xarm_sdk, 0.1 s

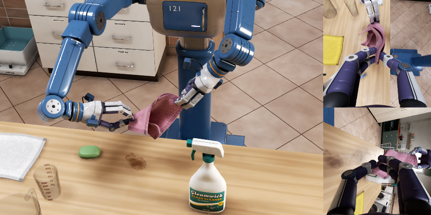R 614 -111 186, -37 84 -40, -11 39 91, 3, tips 0 -9 144, 12 10 145, -12 11 145. L 596 56 266, 1 -62 -79, -100 -1 -1, 2, tips 0 12 146, 12 -8 148, -12 -7 148. Camera 1586 227 1113, -73 -17 -66, -19 98 -5
right.set_servo_cartesian([613.7, -110.7, 186.0, 113.7, -3.3, -157.3])
right.set_gripper_position(19)
right.move_thumb(0.0, -9.4, 143.8)
right.move_index(11.5, 9.8, 145.1)
right.move_middle(-11.5, 11.4, 145.5)
left.set_servo_cartesian([595.9, 56.2, 266.5, -179.6, -38.2, -89.9])
left.set_gripper_position(16)
left.move_thumb(0.0, 11.8, 146.2)
left.move_index(11.5, -8.5, 148.1)
left.move_middle(-11.5, -6.7, 147.5)

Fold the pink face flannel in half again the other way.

right.set_servo_cartesian([613.8, -110.8, 186.2, 113.7, -3.3, -157.3])
right.set_gripper_position(3)
right.move_thumb(0.0, -7.4, 142.8)
right.move_index(11.5, 9.5, 144.4)
right.move_middle(-11.5, 9.2, 144.8)
left.set_servo_cartesian([595.9, 56.3, 266.8, -179.6, -38.2, -90.0])
left.set_gripper_position(0)
left.move_thumb(0.0, 1.9, 142.4)
left.move_index(11.5, 0.5, 144.5)
left.move_middle(-11.5, 1.0, 144.1)
